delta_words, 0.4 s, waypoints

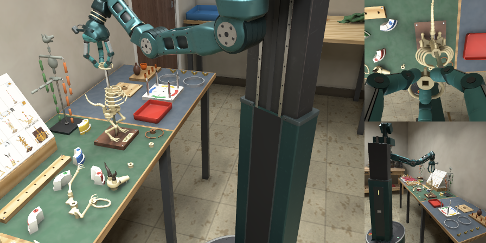R -324 458 1250, 0 100 0, 81 0 59, 18, tips 0 -15 152, 14 8 151, -17 10 152. Base. Camera 1592, -2 50 87, 100 4 0

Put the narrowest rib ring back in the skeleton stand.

R right 6 up 3 away 27 ccw 4 close 15t499513493i485494493m519487489 B500500500
